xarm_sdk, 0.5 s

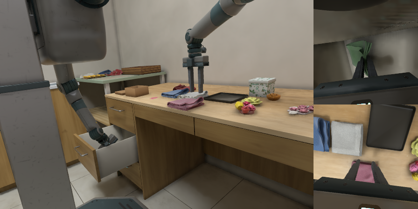R 595 -82 796, 0 0 -100, -4 -100 0, 45. L 386 430 335, 55 -2 -83, -83 3 -55, 11. Base. Camera -164 -670 962, 62 75 -23, 75 -65 -9
right.set_servo_cartesian([594.8, -81.8, 795.9, -180.0, 0.1, -2.5])
right.set_gripper_position(302)
left.set_servo_cartesian([385.7, 429.7, 335.3, -146.6, 0.1, -92.1])
left.set_gripper_position(74)
base.move(0.0, 0.0, 0.0)

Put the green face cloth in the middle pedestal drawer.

right.set_servo_cartesian([594.8, -81.8, 795.7, -179.9, 0.1, -2.5])
left.set_servo_cartesian([387.0, 428.9, 335.1, -148.0, -0.1, -92.1])
left.set_gripper_position(276)
base.move(-0.2, 0.0, 0.0)
